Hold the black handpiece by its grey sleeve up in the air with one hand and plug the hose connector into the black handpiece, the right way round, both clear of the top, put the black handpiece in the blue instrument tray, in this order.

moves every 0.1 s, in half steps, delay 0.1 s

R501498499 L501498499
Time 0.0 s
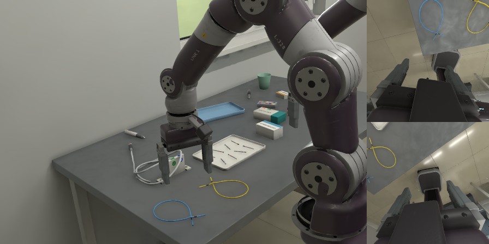C522 R578608503500600499594500533094e619513461 L492615457500600500594500533094e533513422

R501494499 L501492499
R503480497e500482500 L501478499e500482500
R504462499e500464500 L503462500e500464500
R503452500e500456500 L504452499e501456499
R501450499e501458499 L503450497e503456497
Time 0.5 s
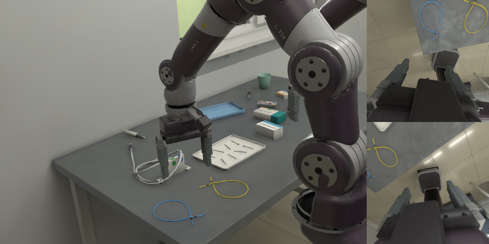C522 R578601503500600499594500533094e619507460 L492607457500600500594500533094e533506421

R501454499e501458499 L501452499e501458499
R501462499e499460501 L501462499e499460501
R503474500e496466504 L503474500e494466506
hold
R503498497
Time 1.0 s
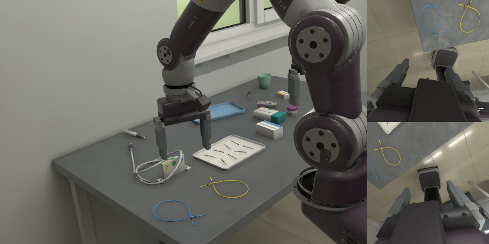C522 R578593503500600499594500533094e619498461 L492599457500600500594500533094e533497422

L503498497
hold
hold
B501500500
B505498502
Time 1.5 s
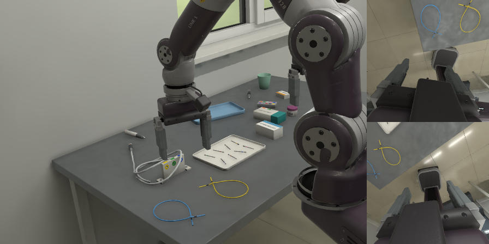C522 R578593502500600499594500533094e619498461 L492599457500600500594500533094e533497422

B511494505
B519491508
B525488511
B531486514
B538483517
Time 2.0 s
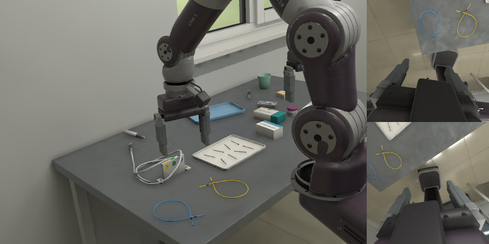C522 R576593514500600500593500537094e618498474 L492599465500600500593500536094e533497432

B544480519
B548478521
B552477523
B556475525
B559474526
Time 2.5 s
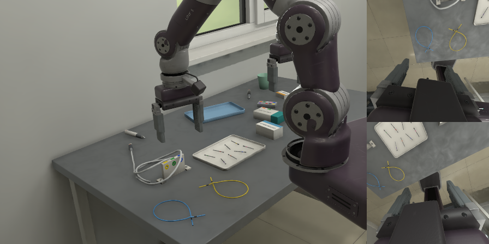C522 R567593544501600500589500545094e614498504 L488599487500600500589500545094e533497456

B562473527
B563472528
B565471528
B565471528
B564472528
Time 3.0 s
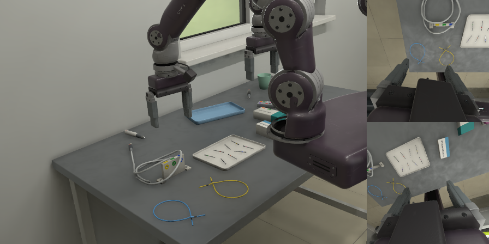C522 R556593575501600499584500554094e605498543 L482599511500600500585500553094e530497486

B562472528
B560473527
B558474525
B554476523
B550478522
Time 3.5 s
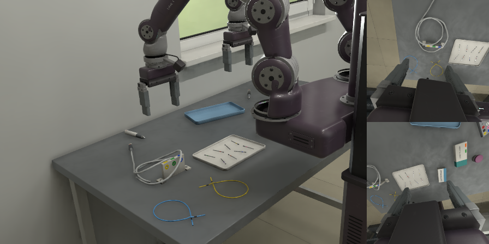C522 R541593605501600499579500562094e593498578 L474599534500600500579500562094e524497514

B546479520
B540482518
B534484515
B528487512
B522490510
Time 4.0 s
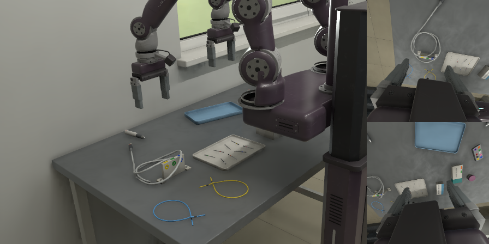C522 R530593623501600499574500567094e584498600 L468599548500600500575500567094e519497531

B515493507
B508496504
hold
hold
hold
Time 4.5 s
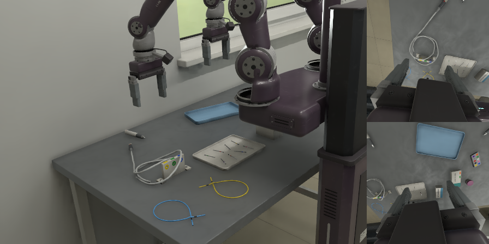C522 R527592626501600500573500568094e581498604 L466599550500600500574500568094e518497534

hold
hold
hold
hold
hold
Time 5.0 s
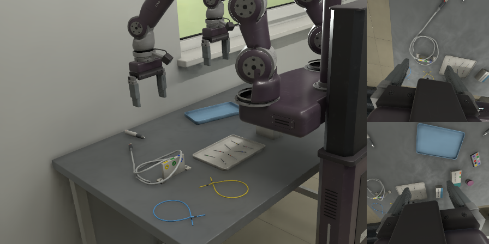C522 R527593626501600500574500568094e581498604 L466599551500600500574500568094e517497535

R513510519501506501460 L496508507501504501460
R522524540504514501460 L489518517504508501460
R529534555507518501469 L484522524506510503460
R535538564507522501500 L481526527507512504484
R542542571507526501500 L481532529510514504500
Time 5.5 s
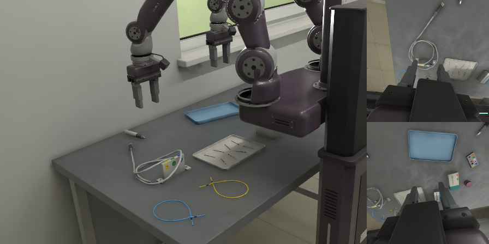C522 R533600638500600503582498557054e581500609 L462604555498600504578499562045e512500537

R544544577508526503500 L478534532511516506500
R544546580510526504500 L474536534511518506500
R544548580511528503500 L471540536510520507500
R544548580510528502500 L471542539511520509500
R544546580510528502500 L471542539513518507500
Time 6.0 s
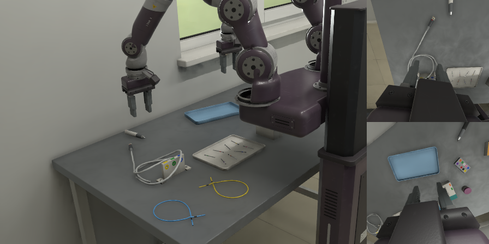C522 R544613659499600510594497534045e580505621 L455615565495599514588498547045e502508541

R546546578511528503500 L473540538513518507500
R544548577511528503500 L473540538511518506500
R544546580511528503500 L471540536511518506500
R546546581510528502500 L473538535513518507500
R544546580510528502500 L477534534511516506500
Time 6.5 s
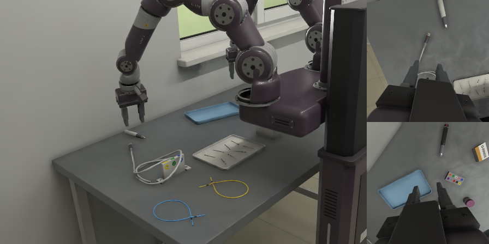C522 R555627681501598518600498508045e581515636 L446627576494597525595498531045e493519545

R544546577511526503500 L478530529510516504500
R542542571511524503500 L480526525510514504500
R539538565510524502500 L484522521508510506500
R531530554507520501500 L489518517507508504500
R525522543507514501500 L490514513506506503500
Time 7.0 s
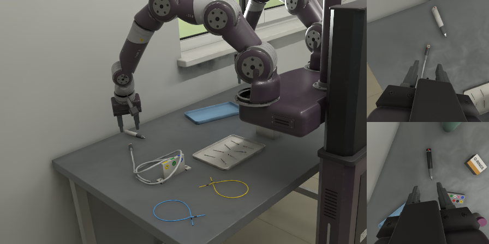C522 R565639699504597524599500485045e584527648 L441635583494594532598499519045e487528548

R514510526506508500500 L494506506503504503500
hold
hold
hold
hold
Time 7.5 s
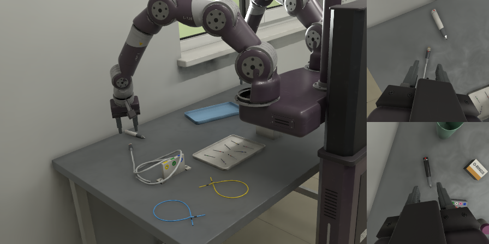C522 R567640703505597526598500482045e585529650 L440636583494594534598500517045e487529548

hold
L503498500
L503496500
hold
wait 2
R504518496500500500489
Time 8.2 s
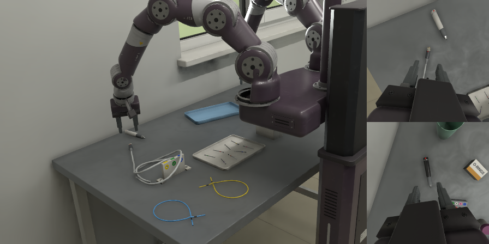C522 R567640703505597526598500482045e585529649 L441636584494594534598500517045e487529548

R507540496
R507552499
R506554500
R506550503
R506542506
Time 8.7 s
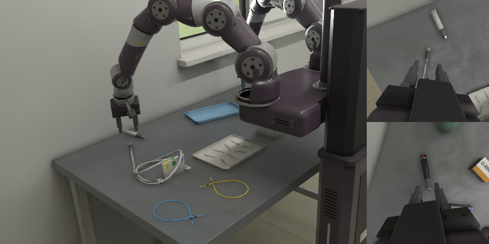C522 R568652702505597525598500482034e583539654 L440636584494594534598500517045e487529548

R503530506
R501520504
R501510501
hold
hold
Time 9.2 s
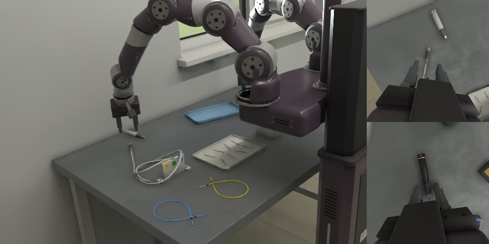C522 R569659704505597525598500482034e583544655 L440636584494594534598500517045e487529548

R501498499499500501466
hold
hold
hold
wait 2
R501474499
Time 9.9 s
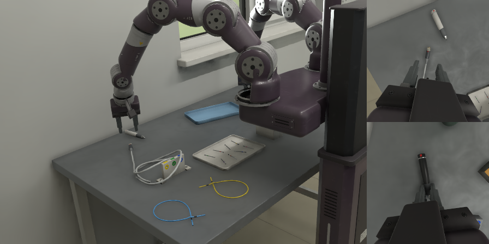C522 R569659704504597525598500482015e583544655 L441636584494594534598500517045e487529548

R501448499
R500424494
R493414487500494500500
R475418469500480500500
R457430450499466499500
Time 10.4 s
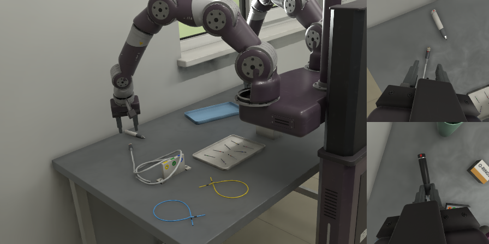C522 R567642702503597526599501486015e585528649 L441636584494594534598500517045e487529548

R441456434499454499500
R430482423499446499500
R427498417497442500500
R426502416499442501500
R427504414499442501500
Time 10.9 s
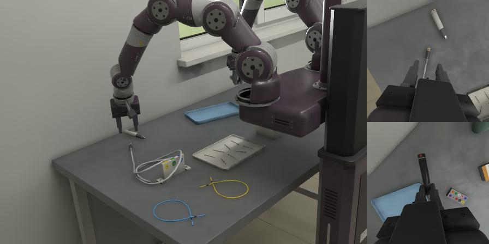C522 R550635683492597524595500533015e577520637 L440636584494594534598500517045e487529548

R427502414499442501500
R426502413499442501500
R427504412499442501500
R427504412499442501500
R429502413499442501500
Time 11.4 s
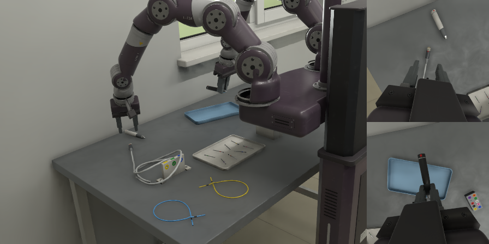C522 R530636660481597516564500577015e568519627 L440636584494594534598500517045e487529548

R429502413497442500500
R429500413499442501500
R427500412497442503500
R429500413497442503500
R429500413499440501500
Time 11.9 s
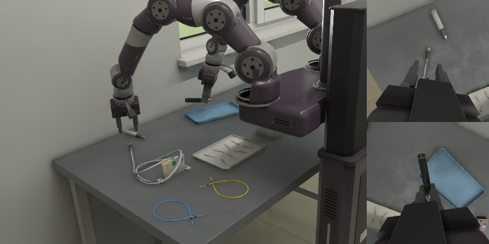C522 R510637636476597503515501599015e559523616 L440636583494594534598500517045e487529548

R430500414499440501500
R432500413499442501500
R433500414499444501500
R439500420499446501500
R446502427499450501500
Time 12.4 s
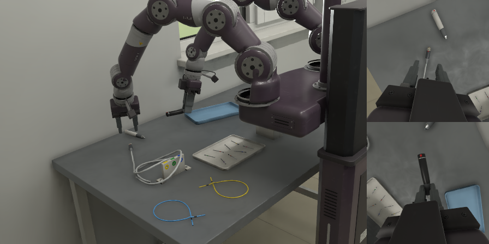C522 R491637613478597490461501592015e549531606 L440636583494594534598500517045e487529548

R453500440497458503500
R464500452497468503500
R481498472500482503500
hold
hold
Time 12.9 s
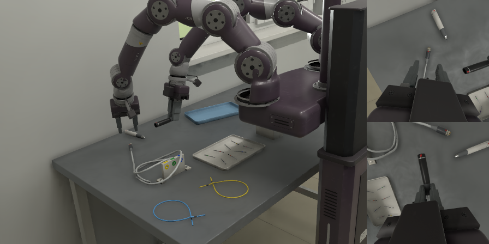C522 R481638601481597483436501577015e545537602 L440636583494594534598500517045e487529548

R503498500
L503502500500500500489
L501520504
L501540510
L500554514
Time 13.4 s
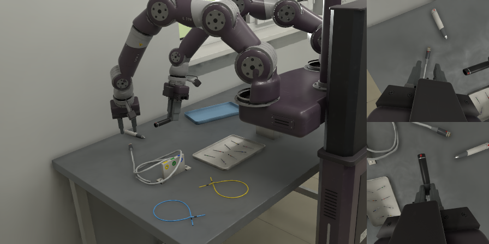C522 R481638601481597483436501577015e545537602 L440639584494594534598500518034e485533549

L500560517500502500500
L500554517
L501544516
L503534511
L501524507
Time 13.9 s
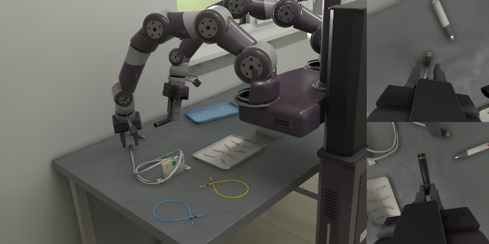C522 R481638601481597483436501577015e545537602 L440654589495594533599499517034e481545553

L501510504
hold
hold
L503498500
hold
L503498500500500500466
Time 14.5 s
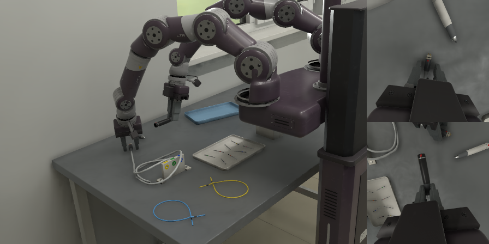C522 R481638601481597483436501577015e545537602 L440657589495594534599500517034e481547554

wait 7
L503496500
hold
hold
hold
R504498496 L503472500
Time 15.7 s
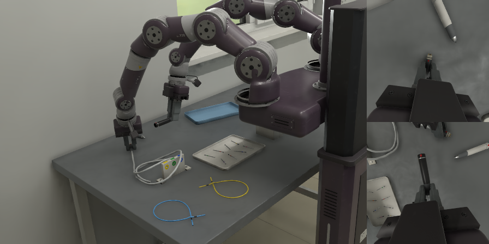C522 R481638601481597483436501577015e545537602 L440656589495594534599499517015e481546554

R504498493 L503446500
R504498490 L507426499501510501500
R506500489 L511420497501522504500
R506500489 L517438492503538506500
R504498490 L521466490503552509500
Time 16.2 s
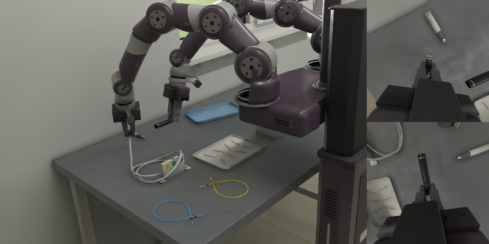C522 R482638598481597483436501577015e545536600 L441640589497593536600503501015e486533551

R504500490 L523484489504560510500
R504500490 L524490488504562510500
R504498490 L524492488506560511500
R507498490 L524492488506558511500
R506500492 L523492489504552510500
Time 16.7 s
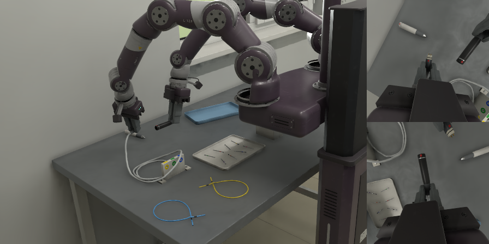C522 R483639596481597483436501577015e545536599 L447637585508592538584514447015e487532547

R504500493 L520492492503546509500
R504498493 L516494493503536506500
R503498494 L511496494501526504500
R503498497 L507496496500514503500
L504498499
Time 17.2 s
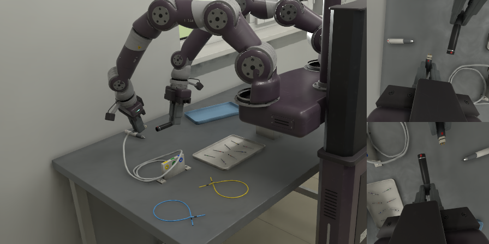C522 R483639594481597483436501577015e545536598 L450636584515592536563519425015e487532547

hold
L503498500500500500500
hold
hold
hold
R506498500
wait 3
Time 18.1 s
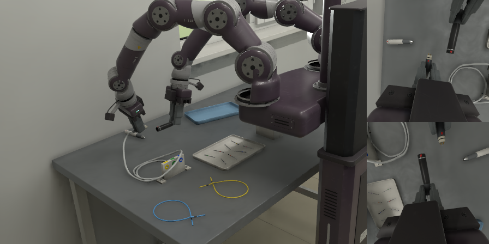C522 R483639594481597483436501577015e545536598 L451636584515592536563519425015e487532547

L523498480
L543500464
L544500459501502501500
L537500466
L521500482
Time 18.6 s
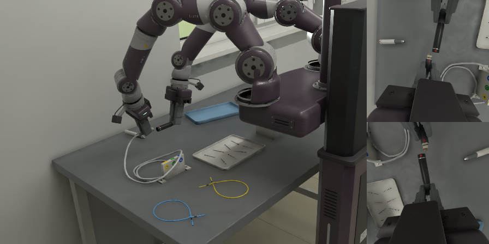C522 R483639594481597483436501577015e545536598 L459637576514592537562521424015e491528542

L509500494
hold
hold
L503494500
L504490501
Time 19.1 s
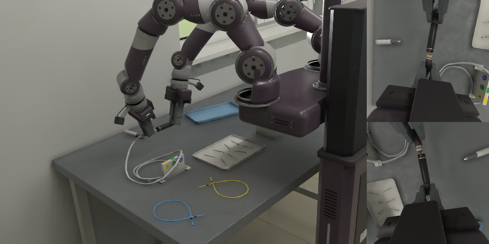C522 R483639594481597483436501577015e545536598 L460637575515592536562520424015e491528542

L506494503
L507500504
L506502506
L507502507
L508502506
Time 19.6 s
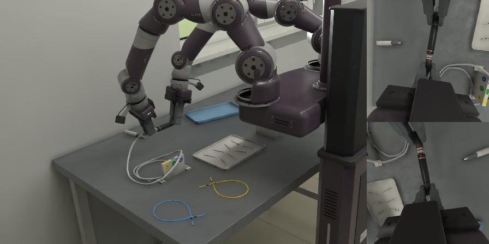C522 R483639594481597483436501577015e545536598 L460637577515592536562520424015e491528543

R501496499499498501500 L508502506
L510498507
L513496507
hold
hold
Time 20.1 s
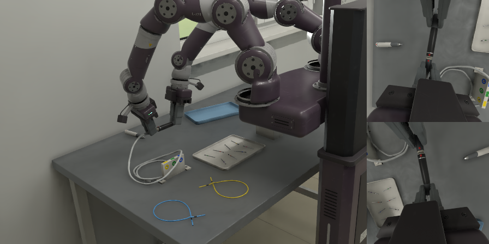C522 R484639594482597483436502577015e545536598 L462637578514592536562520424015e492527544

hold
R496496496 L507498504501500499500
R493496493497500503500e499506499 L510498507e494498506
R490498490 L514498509503500497500
R489498489 L517500511
R487498487497498506500 L520498512
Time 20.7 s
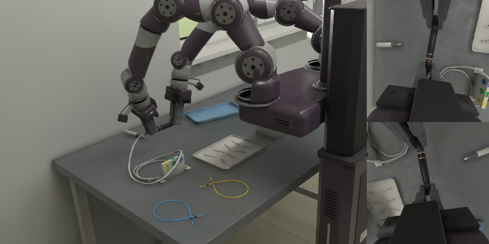C522 R483639594482597482436502577015e545536598 L462637578513592536562520424015e492527544

R487498487 L520498512504502493500
hold
hold
R494494491 L514500506504500496500
R499494496500498503500 L510498502503500497500
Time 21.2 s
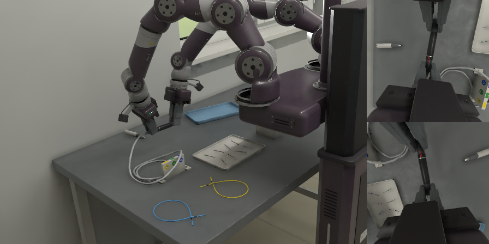C522 R483640594481597482436502577015e545536598 L462637578514592536562520424015e492527544

R501494499501500501500 L506498500
R504494501500500500500 L501500499
L499500499500500500500
R503496503
hold
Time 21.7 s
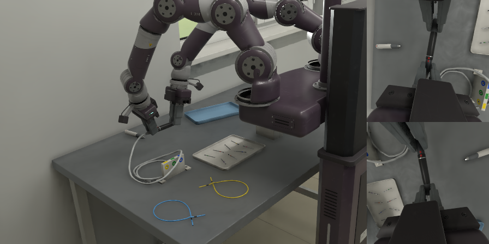C522 R483639594482597483436502577015e545536598 L462637578516591537562520424015e491527544

L500498497
R504494501 L500498497497500503531
hold
L503496500
L501484496
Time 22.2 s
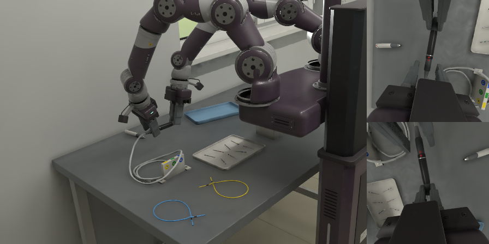C522 R483639594482597482436502577015e545536598 L462637578515592536562520424046e492527544

L499468490
L496456484
R506496503 L493448482
R517496520 L486442477
R532494539 L482442473
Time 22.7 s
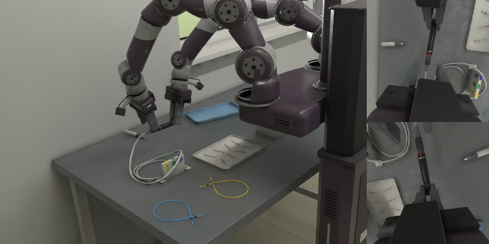C522 R484639595482597482436502577015e546535599 L460627574514592536562520424046e495519540

R545494557 L479452476
R554492570501502501500 L479464479
R561492577 L487480487
R564492580
R566492584
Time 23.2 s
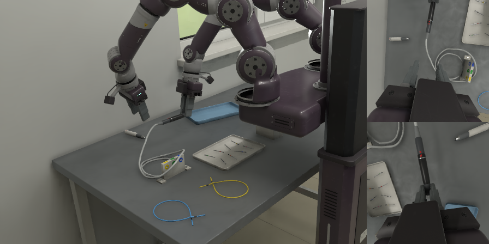C522 R497637613480596483437501577015e554528611 L455617569515592536562520424046e496516537

R566492584
R567490586501502499500
R566490584 L503496500
R566492584500502500500
R567492586501502501500 L503498500
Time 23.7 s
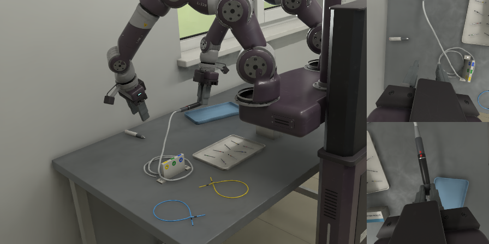C522 R514635636480596483437501578015e564525624 L455617569515592536562520424046e496516537

R567492586
R567492586501502499500
R566492584
R564494583
R560510576503502500500
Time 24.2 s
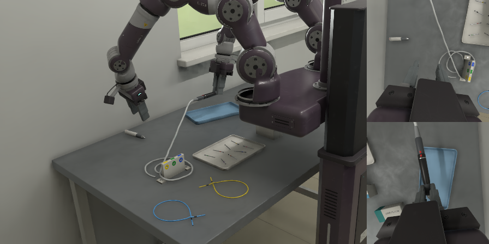C522 R531634659479596483438500578015e575525637 L455617569515592536562520424046e496516537

R549528564
R529544539
R511548514
R503530503
hold
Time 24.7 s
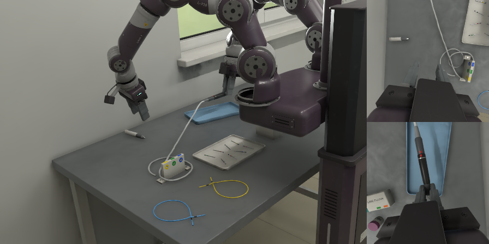C522 R540643670479597484439500579015e577533645 L455617569515592536562520424046e496516537

hold
hold
R501498499
hold
hold
R500520497
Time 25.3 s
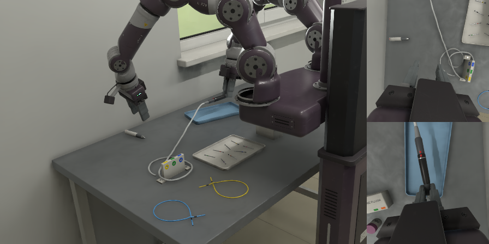C522 R540644670479597484439500579015e577533644 L455617569515592536562520424046e496516537

R499544496499502501500
R500550497
R500546500500500500500
R500536497
R501524499
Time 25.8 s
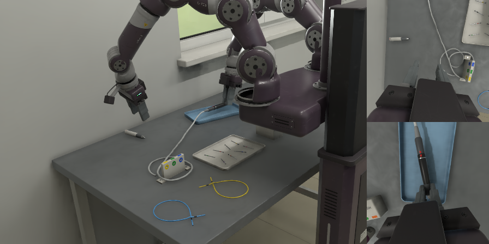C522 R539655670480596483439501579015e575543647 L455617569515592536562520424046e496516537

R503510497
R501502499
hold
hold
R503498500500500500523
